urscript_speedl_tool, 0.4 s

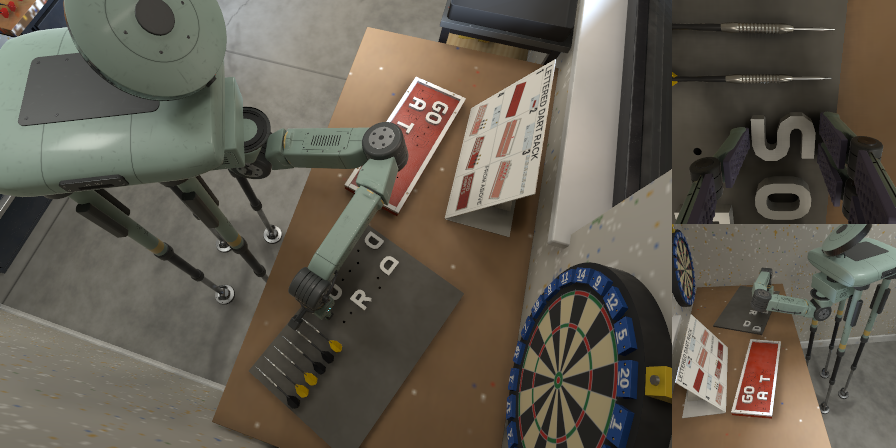R -77 1061 179, 0 100 0, -78 0 62, 55. Base. Camera 1096, -3 93 37, 100 3 0

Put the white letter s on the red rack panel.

speedl(in_tool([0.000, -0.001, 0.006, 0.00, 0.00, 0.00]), a=5)
rq_move(180)
set_base([0.000, 0.000, 0.000])
